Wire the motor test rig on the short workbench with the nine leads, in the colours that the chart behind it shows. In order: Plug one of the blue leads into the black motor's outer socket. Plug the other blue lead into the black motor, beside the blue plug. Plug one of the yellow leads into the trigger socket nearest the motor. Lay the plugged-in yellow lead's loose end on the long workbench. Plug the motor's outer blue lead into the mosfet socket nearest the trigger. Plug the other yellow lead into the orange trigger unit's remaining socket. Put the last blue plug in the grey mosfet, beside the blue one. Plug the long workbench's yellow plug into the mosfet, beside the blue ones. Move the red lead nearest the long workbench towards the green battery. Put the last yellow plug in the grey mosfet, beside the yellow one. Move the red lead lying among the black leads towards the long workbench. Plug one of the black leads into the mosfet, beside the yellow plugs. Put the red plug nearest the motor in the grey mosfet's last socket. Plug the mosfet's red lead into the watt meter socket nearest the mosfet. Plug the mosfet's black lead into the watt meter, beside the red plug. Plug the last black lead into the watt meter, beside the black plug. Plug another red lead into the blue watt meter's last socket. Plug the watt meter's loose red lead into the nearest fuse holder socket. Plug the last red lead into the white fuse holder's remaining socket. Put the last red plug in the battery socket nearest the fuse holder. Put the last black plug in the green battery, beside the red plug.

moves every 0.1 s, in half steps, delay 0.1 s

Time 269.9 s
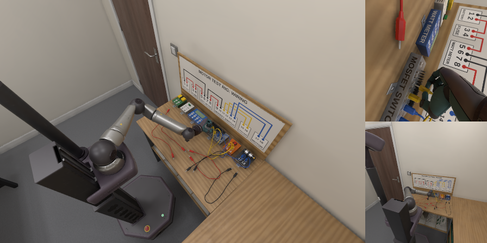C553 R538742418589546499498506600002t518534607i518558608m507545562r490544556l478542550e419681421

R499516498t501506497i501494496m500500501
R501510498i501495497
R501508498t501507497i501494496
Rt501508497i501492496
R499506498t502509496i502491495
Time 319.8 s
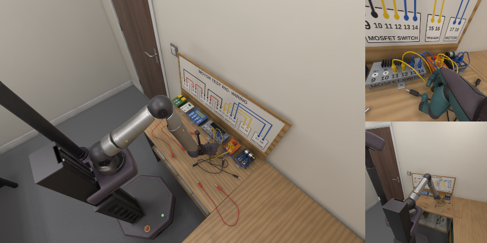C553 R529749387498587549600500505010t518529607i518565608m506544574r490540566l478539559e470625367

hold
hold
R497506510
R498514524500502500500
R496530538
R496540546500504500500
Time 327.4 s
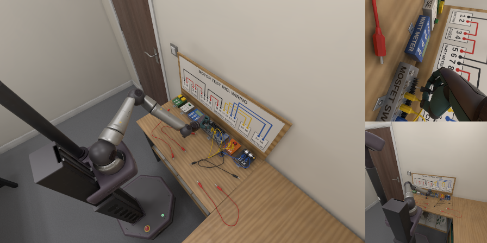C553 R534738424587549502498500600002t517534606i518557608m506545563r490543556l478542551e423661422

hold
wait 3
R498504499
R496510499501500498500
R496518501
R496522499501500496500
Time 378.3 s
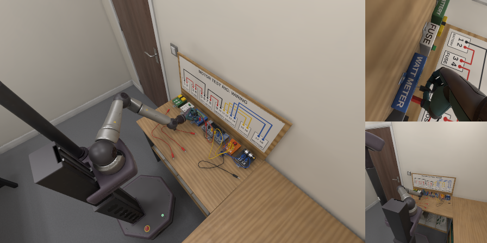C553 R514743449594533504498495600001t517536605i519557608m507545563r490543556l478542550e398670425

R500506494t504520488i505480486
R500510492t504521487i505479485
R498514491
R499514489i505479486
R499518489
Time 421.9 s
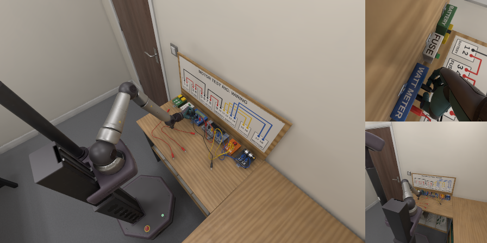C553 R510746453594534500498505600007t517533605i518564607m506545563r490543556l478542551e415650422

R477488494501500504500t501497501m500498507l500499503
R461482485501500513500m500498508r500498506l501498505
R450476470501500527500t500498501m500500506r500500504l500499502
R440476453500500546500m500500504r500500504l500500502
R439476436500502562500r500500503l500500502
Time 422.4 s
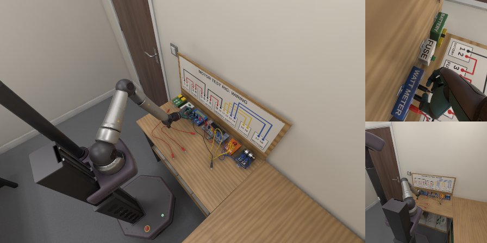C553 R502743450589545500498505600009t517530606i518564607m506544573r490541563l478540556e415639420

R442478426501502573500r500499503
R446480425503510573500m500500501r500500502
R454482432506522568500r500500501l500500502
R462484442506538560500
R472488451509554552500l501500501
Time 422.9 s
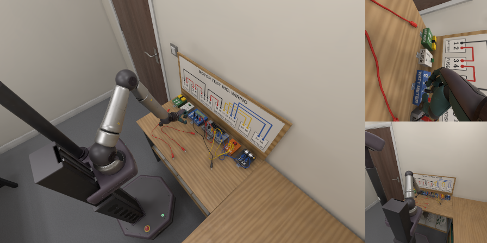C553 R491741436560580495506502600009t517530606i518564607m506543574r490540566l478540559e430615402

R479490457510566546500
R483494458513572543500l501499501
R484496460517572538500
R486496461519574536500
R487498463524574534500
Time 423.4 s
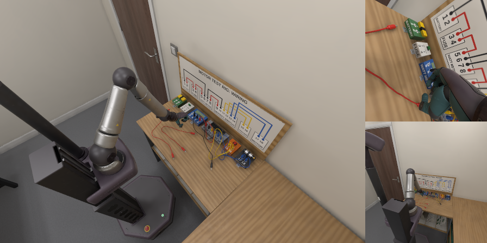C553 R486741428527595483551501586009t517530606i518564607m506543574r490540566l479539560e430609397

R489498464527574530500
R489500464530572527500
R491500466531572523500
R493500467533572522500
R494500467536574518500
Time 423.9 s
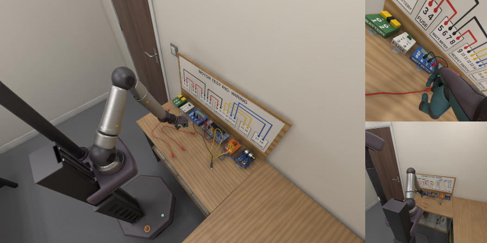C553 R482741422502600496586500551009t517530606i518564607m506543574r490540566l479539560e431607394

R498502470538574514500
R497504472539574511500
R499504475540574505500
R499506475541574501500
R502506478540572497500
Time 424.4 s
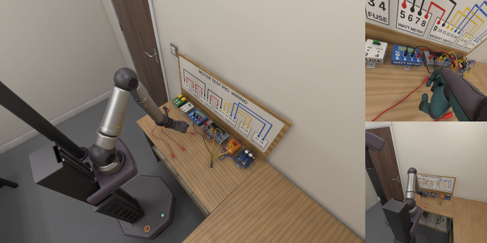C553 R482742418500597523600499501009t517530606i518564607m506543574r490540566l479539560e435607392

R503508480539572494500
R506508485536574491500
R508510488532574490500
R511508491524576490500
R513510491515578492500e486532536
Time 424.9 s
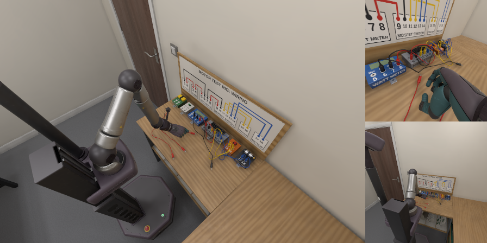C553 R484743416523589541588500452009t517530606i518564607m506543574r490540566l479539560e436613396

R516510496505580495500e494532529
R517512498502580499500e511534522
R518514503500578500500
R519514505500576500500
R519514507499570502500
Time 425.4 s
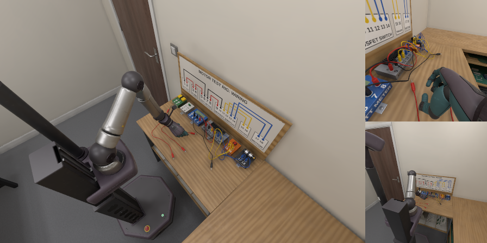C553 R489745416544586525550500413009t517530606i518564607m506543574r490540566l479539560e437619401

R520512510499566502500
R520512510499560502500
R522512512500556500500
R520510510500548500500
R514508508502534501500
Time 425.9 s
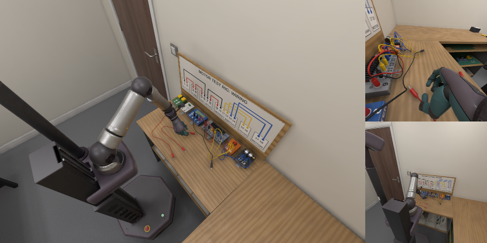C553 R493748418550587505510500401009t517530606i518564607m506543574r490540566l479539560e445629402

R509504505502522501500
R504502501500512500500
R502500501500506500500
R501500498
hold
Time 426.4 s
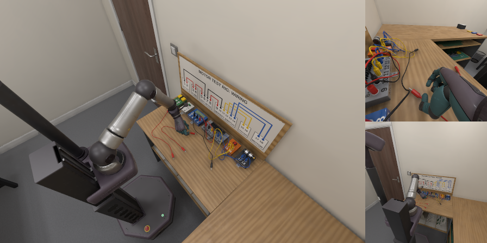C553 R495749418550587500500500400009t517530606i518564607m506543574r490540566l479539560e447632403

hold
R507502498500508500500
R513508499500516500500
R527518501500530500500
R535528501500540500500
R535536499500540500500
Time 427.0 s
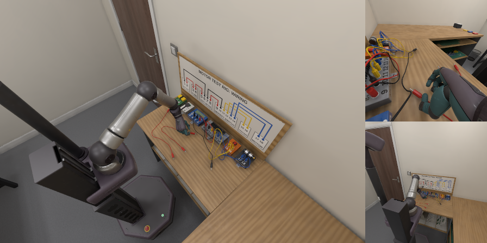C553 R497750419549587495490499401009t517530606i518564607m506543574r490540566l479539560e450638403

R529538500500532500500
R517536498502520501500
R509532498
R503524497
R499518498
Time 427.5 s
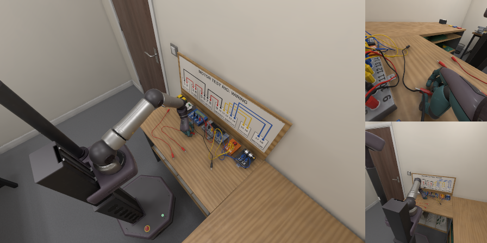C553 R502758419547587486472500404009t517530606i518564607m506543574r490540566l479539560e454649403

R501508498
hold
hold
Rt500505500i500495500
hold
hold
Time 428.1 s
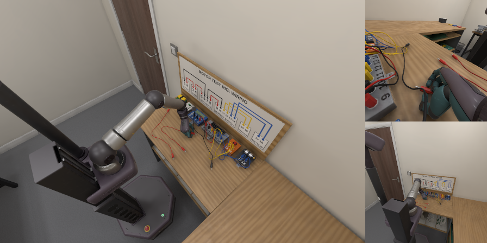C553 R502759419547587486472500404006t518532606i518562608m506543574r490540566l479539560e454650403

Ri501495500
Rt500497500i500499500
Rt500500499i500497499m500500499r500500499l500500499
Rt501504497i501496497m500500497r500500497l500500497
Ri501495497l501500497
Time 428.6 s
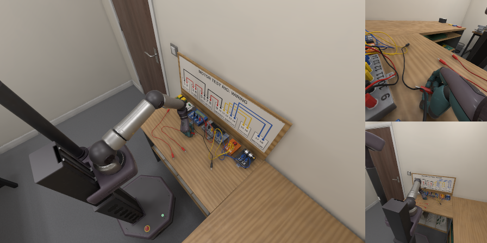C553 R502759419547587486472500404003t518533606i518559608m506543574r490540565l479539559e454650403

R499498498t500505498i501495498m500500497r500500497
R499490498t500502500i500497500m500500497r500500497l501501497
R499480498m500500497
R501466498m500500497r500500497
R501460498i501497498m500500497r500501498l500500498
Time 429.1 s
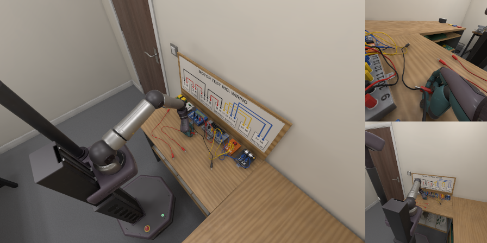C553 R502758419547587486472500404002t518534606i518558608m506543569r490540561l479540555e454648403

R501464498
hold
R501488498m500501499r499501499l500501499
Re492500506
hold
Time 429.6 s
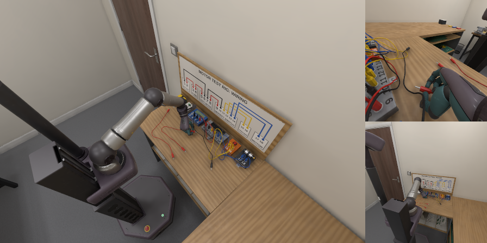C553 R502753419547587486472500404002t518534606i519558608m506544566r490541559l479540553e454644402

R499498498
hold
hold
R500488494501492502500t500504498i500496498m500500499r500501499
R498476491502482507500i500495498m500500498r500501498l500501499
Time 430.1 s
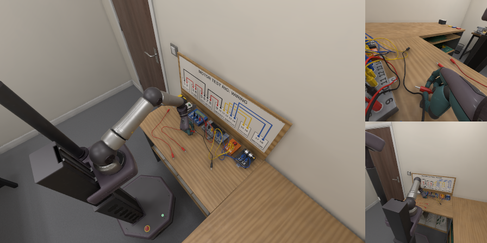C553 R502753419547587487473500404002t518534606i519558608m506544565r490542558l479541553e453644403

R497454487502464515500t501506498i501494498
R497438482502450523500l500501499
R497426482500438529500i501494497m500501499
R497422482499432533500t500507497i501492496r500501499
R497424489497428534500t501509496i502491495
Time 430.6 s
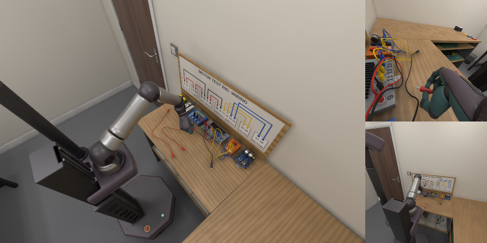C553 R501742417535594502506499400002t518534606i518557608m506545563r490543557l478542551e452626394

R498428491493426533500t501510495i502490494
R497434497489426532500t501511495i502489494
R498438501485426531500t502512494i502488493
R498444508482426528500
R499450512480426528500t501511495i502490494l500500499
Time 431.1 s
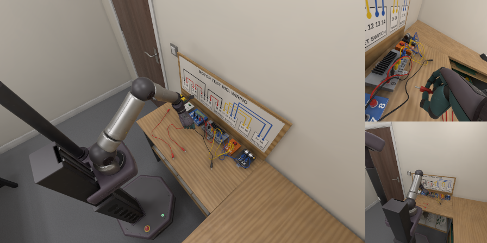C553 R500729417511599506554499416001t518535606i519557608m506545563r490543556l478542551e451612382

R498456516479426525500t500507497i501493496
R499460518475428522500t501505498i501495497m500500499
R498466522474426520500t501505498
R499470525471426517500e493490496
R498476531469426514500
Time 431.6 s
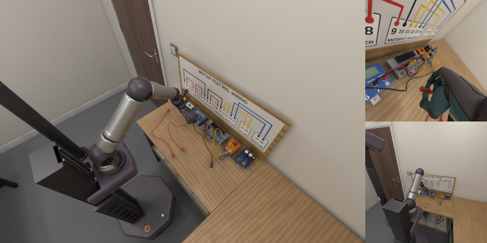C553 R499721420495599490589499454002t518534606i518557608m507545562r490543556l478542550e450608377

R497480534468426512500
R498486537467426507500t500507497i501493496m500500501
R498492539466426503500t500506497i501494496
R499496541467426499500t501507497i502493496
R499500543468428497500t501508496i502491495
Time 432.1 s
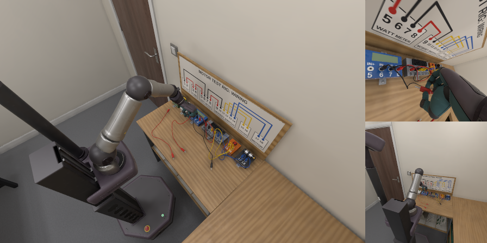C553 R499718427502594465600499504002t518535606i519557608m506545563r490543556l478542550e449608380

R500506546467428493500t501510496i502490495
R500510546468428489500t501511495i501489494
R501516548469426485500t502512494i502488493
R501520548471426484500
R501526550474426482500
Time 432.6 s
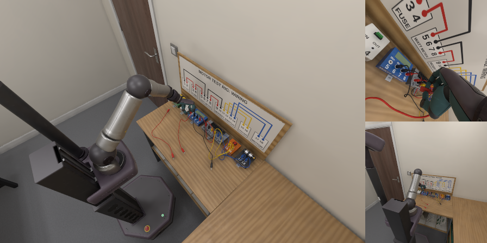C553 R500720437529583453585499552001t518535606i518557608m506545563r490543556l478542550e447611385

R501530550475426479500
R500532552478426475500
R503536551480428474500
R503540549485430473500
R506542547487432473500
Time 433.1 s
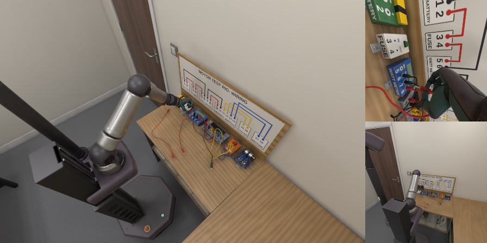C553 R502726448564568464550500587001t518535606i518557608m506545563r490543556l478542550e446616392

R505544543491436473500
R505542541493440473500
R505542536496446476500
R504538530498452479500
R504530522498462483500
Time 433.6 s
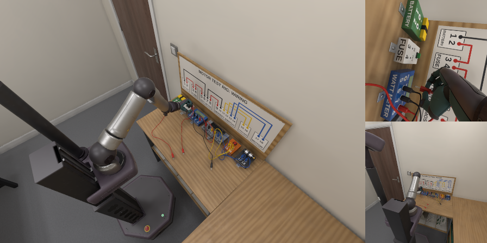C553 R504734458584553490511500599001t518535606i518557608m506545563r490543556l478542550e450625396

R503520513501474488500
R502510509502484494500t501510495i502490494
Rt500506497i501493496m500500499
Rt500505498i501494497
R501498498500498500500
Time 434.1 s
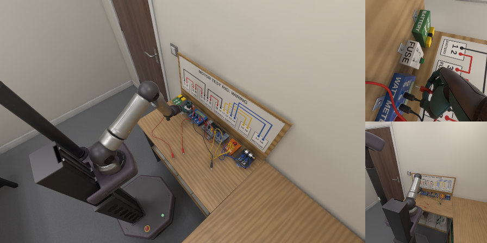C553 R505737460587549501499500600002t518534606i518557608m507545562r490543556l478542550e452629396

hold
hold
hold
R499504498e509510498
R497510497502500499500
R497520497
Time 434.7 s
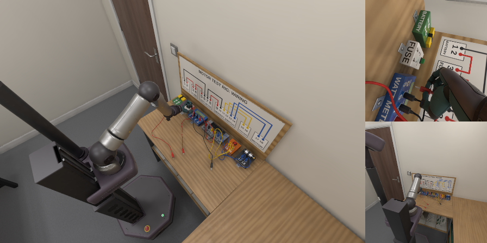C553 R505738460587549501498500600002t518534606i518557608m507545562r490543556l478542550e453629395

R497524497
R497524497
R499520498501500498500
R499520498
R499518498
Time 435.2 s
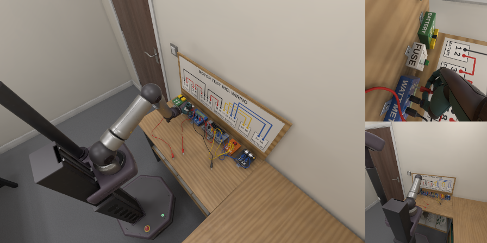C553 R504742460588548502498499600002t518534606i518557608m507545562r490543556l478542550e454634397

R499514498
R499510498
R501508496i501494496
Rt502507497i502493495m500500501
Rt503508497i502491495
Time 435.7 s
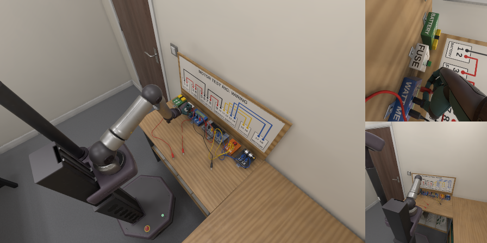C553 R504744461588547502498499600002t517535606i519557607m507545562r490543556l478542550e454636398

Rt503509496
Rt503511495i502489494
Rt503512495i502488493
hold
hold
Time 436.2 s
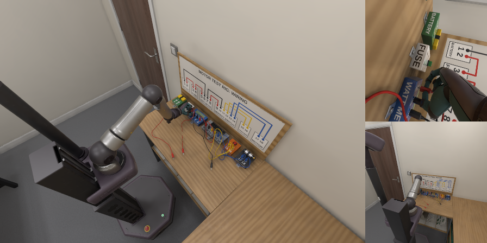C553 R504745461588548502498499600001t518535606i521558608m506545563r490543556l478542550e454636398

R499502496t502517490i501482488l501500501
R499504496t503521488i503479485
R498508493t503522487i503479484
R498512493
R498518491i505479485
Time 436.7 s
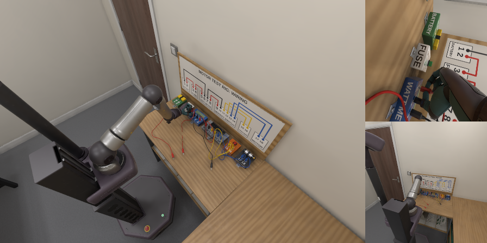C553 R504745460588547502498499600001t517535606i518557608m507545563r490543556l478542551e455636398

R496522491
R497526489
R495530486
R495530486
R494524486
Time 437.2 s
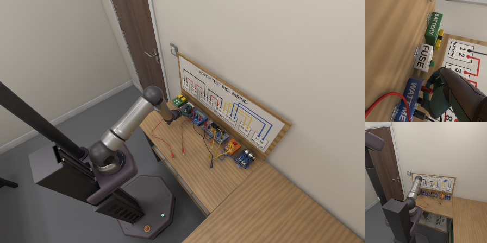C553 R504747460588547502498498600000t516536605i518558608m507545563r490543556l478542551e455639398

R494524486
hold
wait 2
R496510491
R499498496
R501494498
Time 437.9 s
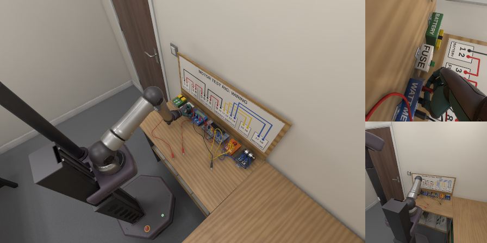C553 R504747460588547502499498600000t515537605i518558608m507545563r490543556l478542551e455638398

R502492499
Rt504520487
hold
Rt503517489i504482488m500500499r500500499l500500499
Rt503517490
Rt503519488i505480487
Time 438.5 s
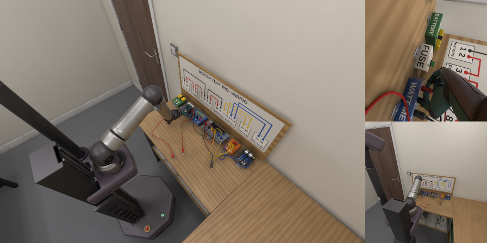C553 R504747460588548502498499600000t517536606i518558608m507545562r490543555l478542550e455637398

Rt503521486i505479485
Rt501511494i502488494
Rt500499500i500499500
Rt500498500i500502500
Rt500496500i500504499
Rt500494500i499507499m500499503r500499502l500499501
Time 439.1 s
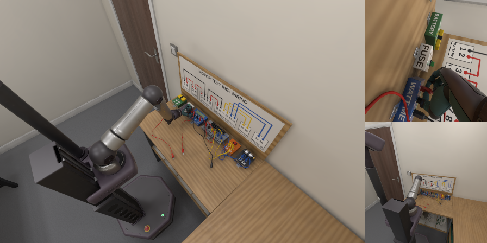C553 R505746460588547502498499600004t517534606i518560608m507545562r490543555l478542550e455637398

Rt500493500m500498507r500499504l500499503
Rt500498501m500499508r500498507l501498506
Ri500501500m500499507r500499505l501499504
R494496498i500499500m500500505
R488494497m500500504r500500502l500500502
